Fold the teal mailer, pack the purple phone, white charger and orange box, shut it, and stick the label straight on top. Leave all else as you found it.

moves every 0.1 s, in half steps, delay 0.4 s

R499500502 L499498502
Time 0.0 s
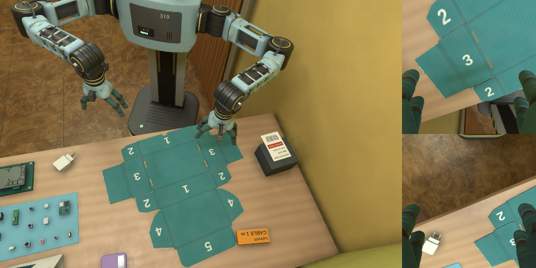C559 R437687383500600500599500485112t519434631i519566631m481566631r481434631e380644433 L535694364500600500401500515112t519566631i519434631m481434631r481566631e583649424

hold
L499500502
Re500496500 Le499494497
Re498492499 Le499490497
Re498488499 Le501484498
Re498486499 Le501482498
Re498484499 Le501480498
Re496482499 Le498476499
Re496480499 Le501474498
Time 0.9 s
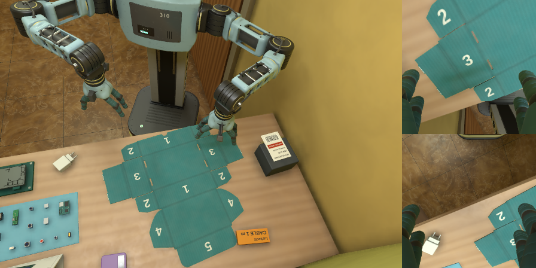C559 R437687383500600500599500485112t519434631i519566631m481566631r481434631e380644433 L535694364500600500401500515112t519566631i519434631m481434631r481566631e583648424

Re496476499 Le500472500
R499502502e496474499 Le501468498
Re498472499 Le499466497
Re498474499 Le499466497
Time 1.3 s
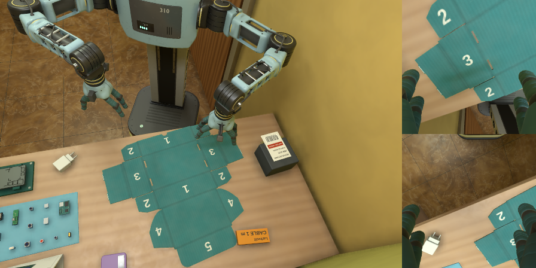C559 R437687383500600500599500485112t519434631i519566631m481566631r481434631e379641433 L535694364500600500401500515112t519566631i519434631m481434631r481566631e583645424

Re498474499 Le499468497
Re498472499 Le499466497
Re499470497 Le497464497
Re501468498 Le497462497
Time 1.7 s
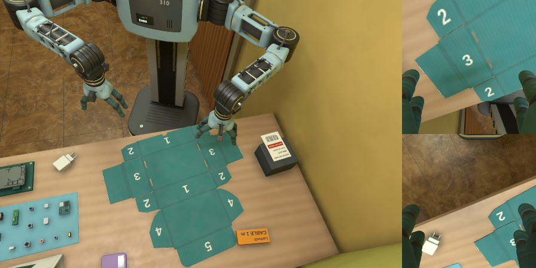C559 R437688383500600500599500485112t519434631i519566631m481566631r481434631e379636433 L535694364500600500401500515112t519566631i519434631m481434631r481566631e584639424

Re501470498 Le496462494
Re501470498 Le496462494
Re503472499 Le495466496
Re503472499 Le494466494
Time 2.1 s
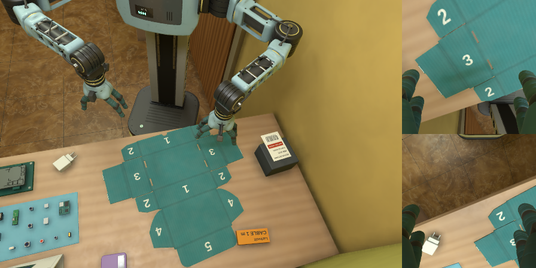C559 R437687383500600500599500485112t519434631i519566631m481566631r481434631e378631433 L535694364500600500401500515112t519566631i519434631m481434631r481566631e584633424

Re503472499 Le493466496
R499498504e503470499 Le492464493
Re504470499 Le492466493
Re505470497 Le490464492
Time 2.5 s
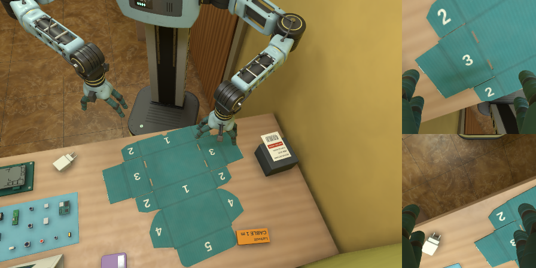C559 R437688383500600500599500485112t519434631i519566631m481566631r481434631e378626432 L535694364500600500401500515112t519566631i519434631m481434631r481566631e583627423

Re507470498 Le490464492
Re507474498 L499498504e490468492
R497498501e505478497 Le491474495
Re505482497 Le493480496
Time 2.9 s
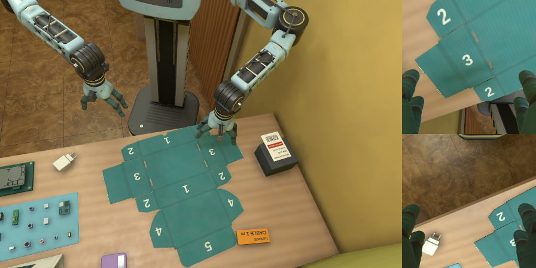C559 R437687383500600500599500485112t519434631i519566631m481566631r481434631e379621432 L535694364500600500401500515112t519566631i519434631m481434631r481566631e582621422

Re504486499 L499496502e493484496
R499496502 Le495484496
hold
Re503494499 Le497494497
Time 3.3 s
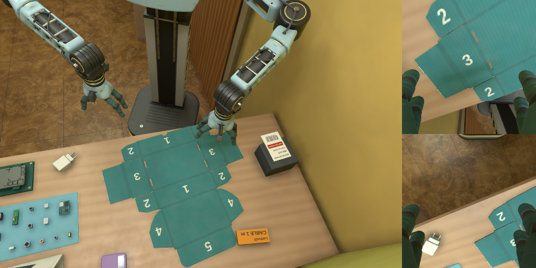C559 R437688383500600500599500485112t519434631i519566631m481566631r481434631e380616432 L535694364500600500401500515112t519566631i519434631m481434631r481566631e581615421

hold
hold
hold
hold
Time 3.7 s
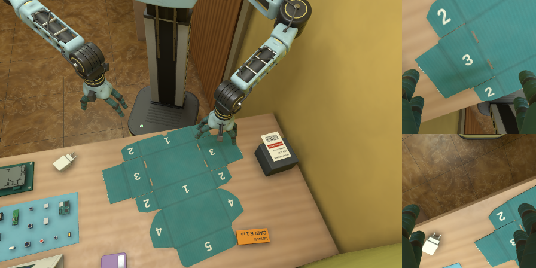C559 R437687383500600500599500485112t519434631i519566631m481566631r481434631e380615432 L535694364500600500401500515112t519566631i519434631m481434631r481566631e580613421

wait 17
R470516528499500491500t500502500i500498500m500498500r500502500 L489500509500516500500
R440532554497500482500t500512500i500488500m500488500r500512500 L478500516500532500500
R417544573496500475500 L468500519500544500500
R410546580494502473500t500511500i500489500m500489500r500511500 L463500522500548500500
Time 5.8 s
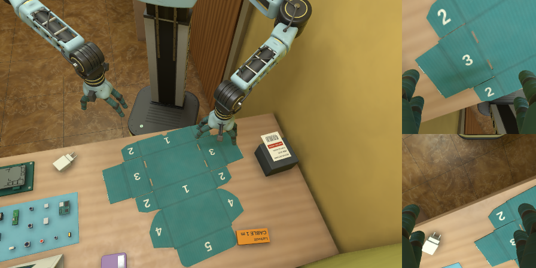C559 R437687383500600500599500485112t519434631i519566631m481566631r481434631e380614432 L535694364500600500401500515112t519566631i519434631m481434631r481566631e580612421

R412548580496502473500t500511499i500490499m500490499r500510499 L466500520500548500500
R415548579496500473500t500511497i500489499m500489499r500511499 L470502522500548500500
R415548579496500473500t500511491i500489494m500489494r500511494 L470502520500548500500
R418544576497500476500t500517483i500487487m500487487r500513487 L470504520500548500500
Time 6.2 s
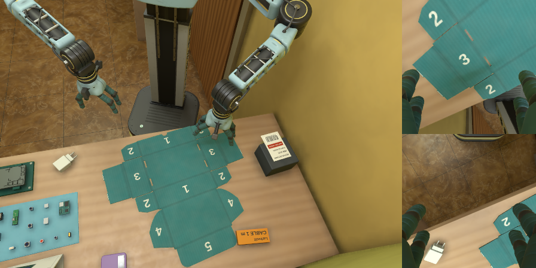C559 R429692389508600499599492485097t519444632i519557632m481557632r481443632e370616440 L533694366500600500404500529112t519566631i519434631m481434631r481566631e580613421

R440532554497500482500t500515484i500484483m500484483r500516483 L468502521500548500500
R467516529t500511488i500487485m500487485r500513485 L468502521500548500500e487498489
Rt500508493i500490489m500490489r500510489 L470502520500548500500e487496489
Rt500508496i500492493m500492493r500508493 L471504518500548500500
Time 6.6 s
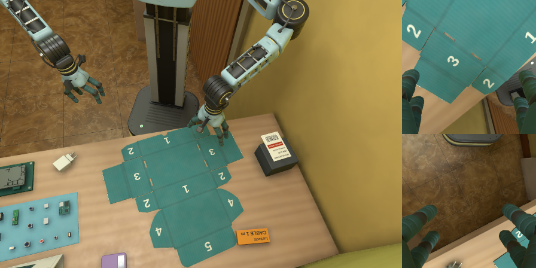C559 R415700402524597496596476485071t519457628i519545630m481545630r481455630e357618460 L527694369500600500416500554112t519566631i519434631m481434631r481566631e579613420

Rt500509498i500492496m500492496r500508496 L470504520500548500500
Rt500506499i500491498m500491498r500509498 L470502520500548500500
Rt500503499i500498498m500498498r500502498 L468502521499548502500
Rt500507497i500492495m500492495r500508495 L468502521499548502500
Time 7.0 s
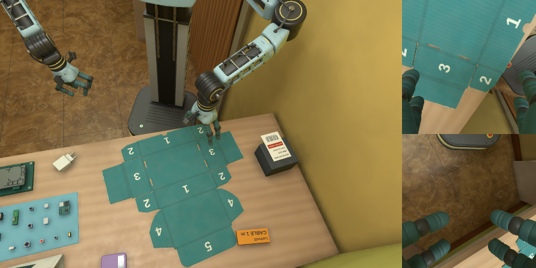C559 R407704409531595495594468486038t519474611i519528613m481528613r481472613e353617470 L521695372501600500435500576112t519566631i519434631m481434631r481566631e577613418

Rt500502499i500496498m500496498r500504498 L468502519500548500500
Rt500504498i500491496m500491496r500509496 L470502520500548500500
Rt500499501i500500501m500500501r500500501 L470502520500548500500
Rt500497502i500502503m500502503r500498503 L470502522502548501500e483498488
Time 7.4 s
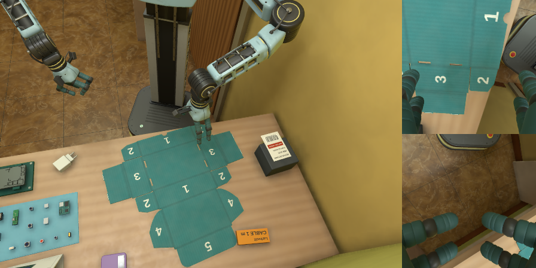C559 R407704409531595495594469485021t519482609i519520609m481520609r481480609e353617470 L516696375501600500459500591112t519566631i519434631m481434631r481566631e575613417

Rt500497502 L470502520500548500500e481498487
L468502519500548500500e481498487
L468502519500548500500e477500486
L468502519500548500500e477498486
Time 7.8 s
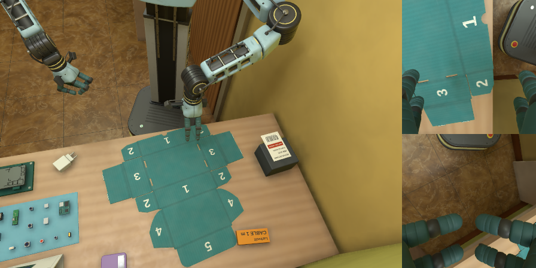C559 R407704409531595495594469485011t519486607i519513606m481513606r481487606e353617469 L511696378500600500487500599112t519566631i519434631m481434631r481566631e572614415

L470502520500548500500
L470502520500548500500
L470502522500548500500
L470502522500548500500
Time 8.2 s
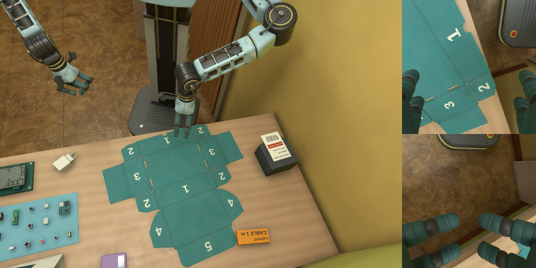C559 R407704409531595495594469485017t519484609i519517609m481517609r481483609e353617470 L505697381501600500515500599112t519566631i519434631m481434631r481566631e569614413

L470502522502548501500
L470502520502548501500
L470502520500548500500
L470502520499548502500
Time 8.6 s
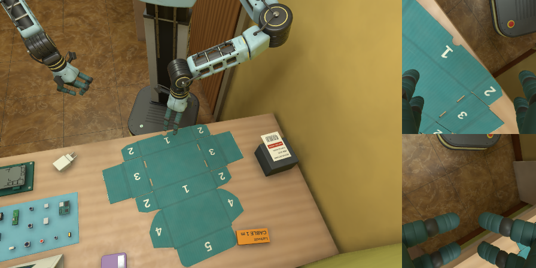C559 R407704409531595495594469485017t519483609i519517609m481517609r481483609e353617470 L500697384501600500543500591112t519566631i519434631m481434631r481566631e566614411

L470502522499548502500
L468502519500548500500e472498489
L468502519500548500500e470496488
L468502519500548500500
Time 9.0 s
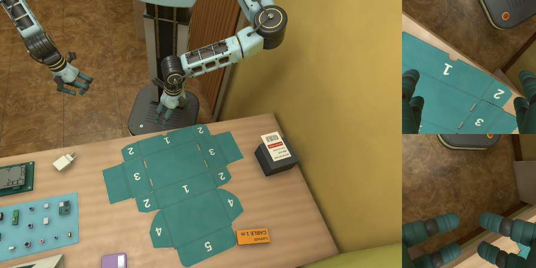C559 R407704409531595495594469485017t519483609i519517609m481517609r481483609e353617470 L495698388501600500566499575112t519566631i519434631m481434631r481566631e562615409

L470504520500548500500
L470504520500548500500
L470502520500548500500
L470502520500548500500
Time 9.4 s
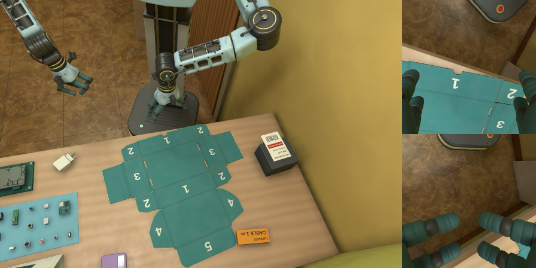C559 R407704409531595495594469485017t519483609i519517609m481517609r481483609e353617470 L489698391501600500585500553112t519566631i519434631m481434631r481566631e558614408

L470502520500548500500
L470502520500548500500
L470502520502548501500
L472502520501546503500e468500494
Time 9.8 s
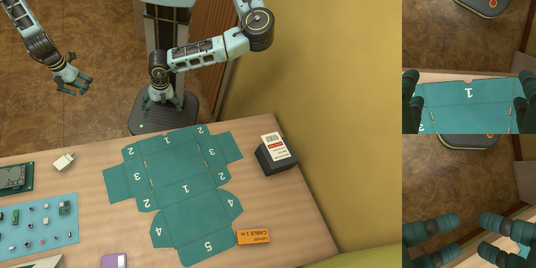C559 R407704409531595495594469485017t519483609i519517609m481517609r481483609e353617470 L484699394501600500596499527112t519566631i519434631m481434631r481566631e553615406

L480502515499532502500
hold
hold
hold
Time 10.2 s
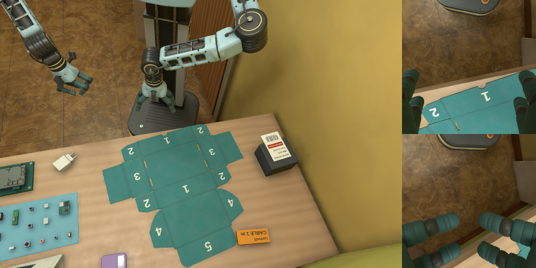C559 R407704409531595495594469485017t519483609i519517609m481517609r481483609e353617470 L478700397501600500600499498112t519566631i519434631m481434631r481566631e548615405

hold
hold
hold
R503498503 L503498503
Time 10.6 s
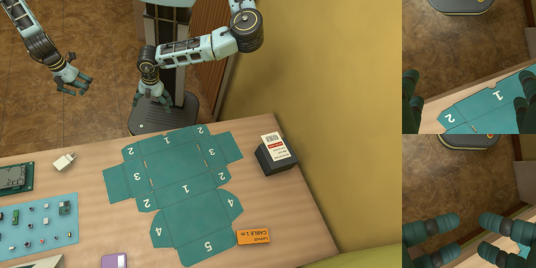C559 R407704409531595495594469485017t519483609i519517609m481517609r481483609e353617470 L476700398500600499599500484112t519566631i519434631m481434631r481566631e546615405

R505498504 L505498504
hold
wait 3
Le505518504
L499500502e516560516
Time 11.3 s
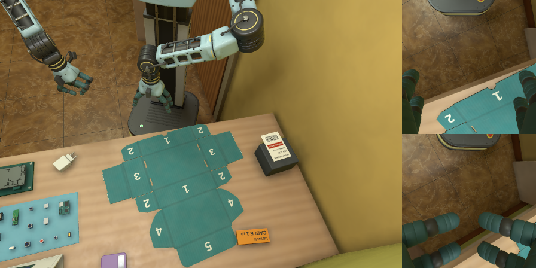C559 R408704409531595495594469485017t519483609i519517609m481517609r481483609e353617470 L476700399500600499599500485112t519566631i519434631m481434631r481566631e546615405

Le524592529
L502500501500500500500e523608539
Le516610547
Le507610555
L504500501e496608562
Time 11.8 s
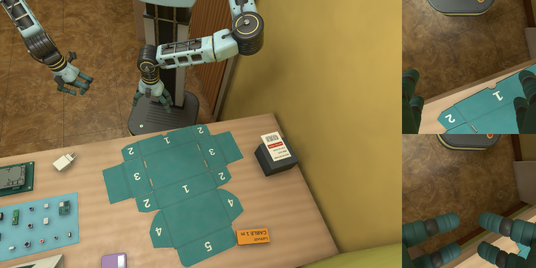C559 R408704409531595495594469485017t519483609i519517609m481517609r481483609e353617470 L476700399500600500599500484112t519566631i519434631m481434631r481566631e547618405

Le485604569
Le475600574
Le465592579
Le456584580
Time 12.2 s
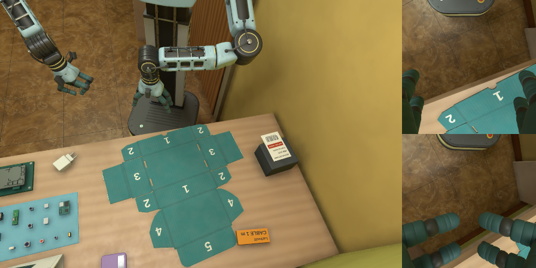C559 R408704409531595495594469485017t519483609i519517609m481517609r481483609e353617470 L476700399500600500599500484112t519566631i519434631m481434631r481566631e550636413

Le463558561
hold
L501498503
hold
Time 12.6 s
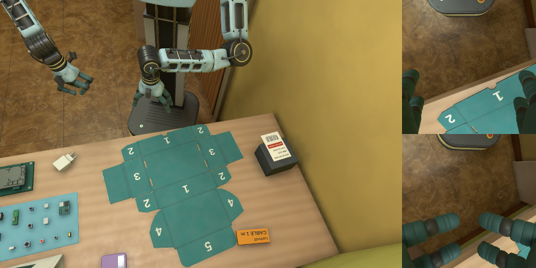C559 R408704409531595495594469485017t519483609i519517609m481517609r481483609e353617470 L476700399500600500599500484112t519566631i519434631m481434631r481566631e547653425

hold
hold
hold
Re502518507
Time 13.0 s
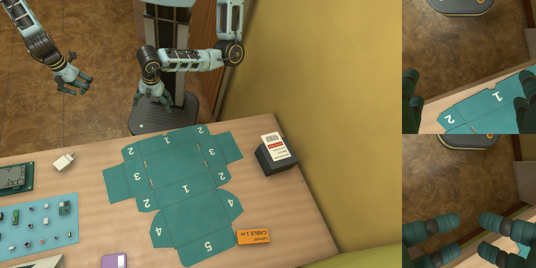C559 R408704409531595495594469485017t519483609i519517609m481517609r481483609e353617469 L476700399500600500599500484112t519566631i519434631m481434631r481566631e543661432

Re503532516
Re505544523
Re507548523
Re511554525
Re513554525
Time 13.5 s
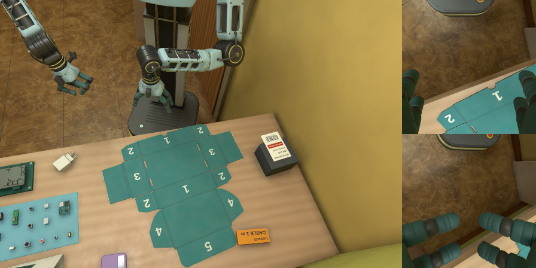C559 R408704409531595495594469486017t519483609i519517609m481517609r481483609e353618470 L476700399500600500599500484112t519566631i519434631m481434631r481566631e543661432

Re516558527
Re522562528
R502498501e528570530
Re536576531
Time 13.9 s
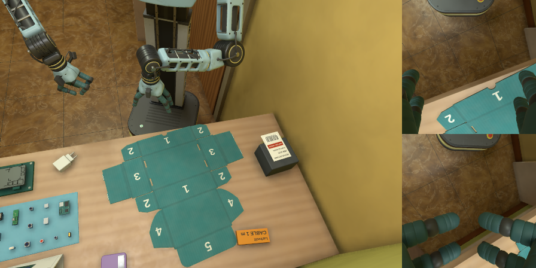C559 R408704409531595495594469486017t519483609i519517609m481517609r481483609e354625474 L476700399500600500599500484112t519566631i519434631m481434631r481566631e543661432

Re547582530
Re559588530
Re575592529
Re587594525
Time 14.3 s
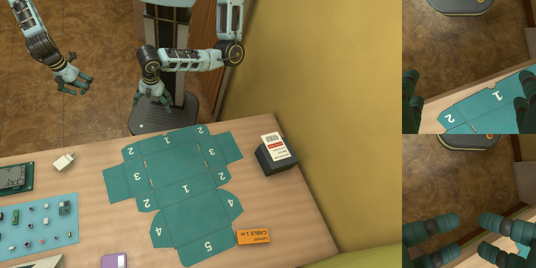C559 R408704409531595495594468486017t519483609i519517609m481517609r481483609e357635479 L476700399500600500599500484112t519566631i519434631m481434631r481566631e543661432

Re591584518
R501500503
hold
hold
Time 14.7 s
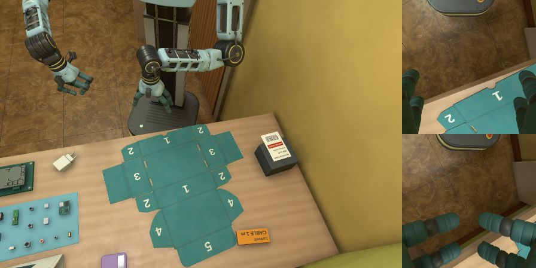C559 R408704409532595495594468486017t519483609i519517609m481517609r481483609e366650485 L476700399500600500599500484112t519566631i519434631m481434631r481566631e543661432

hold
hold
B503499504
R502498501 B510495514
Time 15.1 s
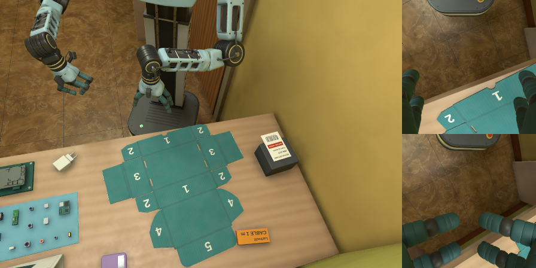C559 R407704410531595495594468485017t519483609i519517609m481517609r481483609e377660487 L476700399500600500599500484112t519566631i519434631m481434631r481566631e543661432

B520491529
B531487543
B540484554
B546481563
B550479569
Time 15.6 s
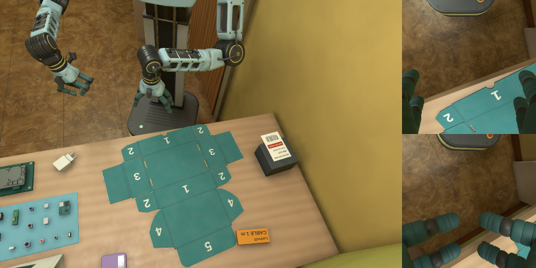C559 R408703407531595495594469487017t519483609i519517609m481517609r481483609e376660484 L477699398500600499599500486112t519566631i519434631m481434631r481566631e543661432

B553479573
B554479573
B551480571
B547481565
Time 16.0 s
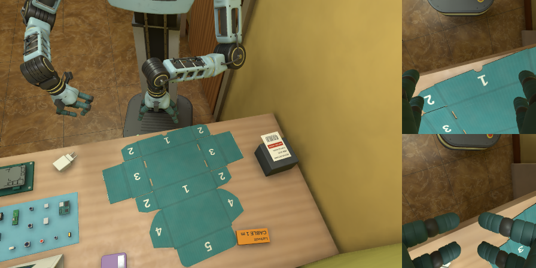C559 R414704382532595500595468502017t519483609i519517609m481517609r481483609e371660453 L483700383500600500600500501112t519566631i519434631m481434631r481566631e544660427

B541483557
B533486546
B524490534
B514494520
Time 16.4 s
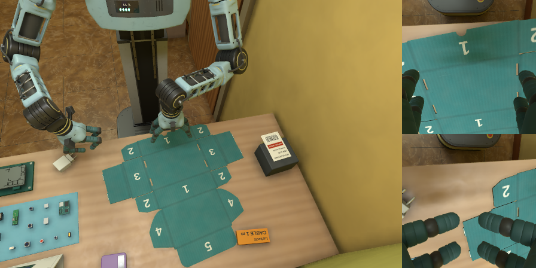C559 R429704349531595507592468522017t519483609i519517609m481517609r481483609e372660409 L497700365500600500597500523112t519566631i519434631m481434631r481566631e546660422

hold
hold
hold
hold
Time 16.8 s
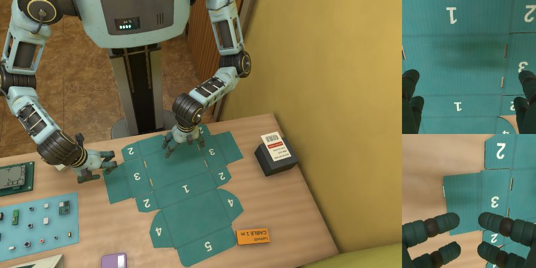C559 R443704329529595512588468535017t519483609i519517609m481517609r481483609e377660381 L508700355500600500593500537112t519566631i519434631m481434631r481566631e548661418

hold
hold
hold
hold
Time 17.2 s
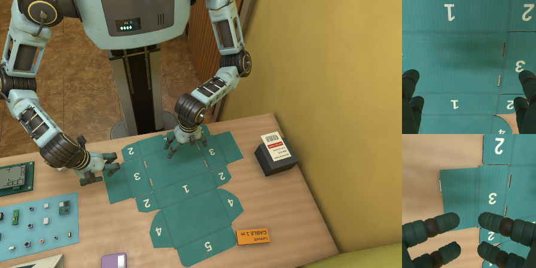C559 R445703329529595511588469536017t519483609i519517609m481517609r481483609e378660379 L509699355500600500593500538112t519566631i519434631m481434631r481566631e549661418

hold
hold
hold
R498516499 L500528500
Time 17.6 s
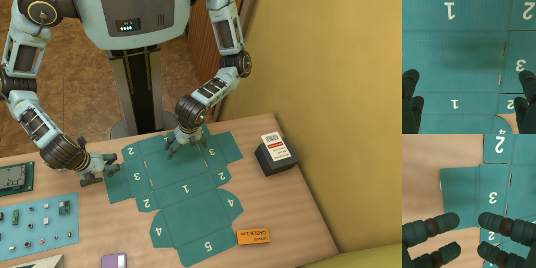C559 R445704328529595512588469536017t519483609i519517609m481517609r481483609e378660378 L509700354500600500593500538112t519566631i519434631m481434631r481566631e548661418

R494532498 L501558498
R491544495 L501582498
R491546495 L501588498
R491548495 L503588499
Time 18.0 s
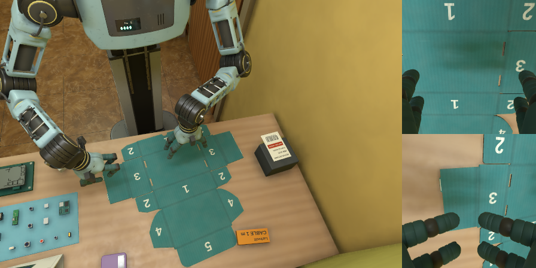C559 R445704328529595512588469536017t519483609i519517609m481517609r481483609e378660378 L509700354500600500593500538112t519566631i519434631m481434631r481566631e549661418

R491548495 L501584498
R493548496 L502566501
R494548498499500502500 L501548503
R496550499 L501532503
